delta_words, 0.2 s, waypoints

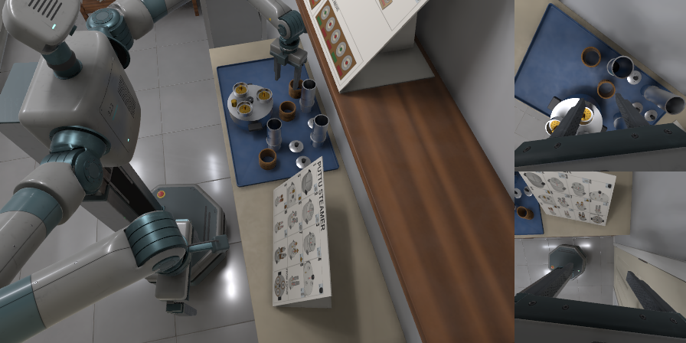R -162 735 141, 0 100 0, 1 0 -100, 128. L 78 1019 930, -1 100 -1, 80 0 -60, 73. Base. Camera 1209, -3 88 47, 100 4 0

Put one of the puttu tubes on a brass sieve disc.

R right 0 L right 55 up 12 away 9 tipaway 0 B500500500
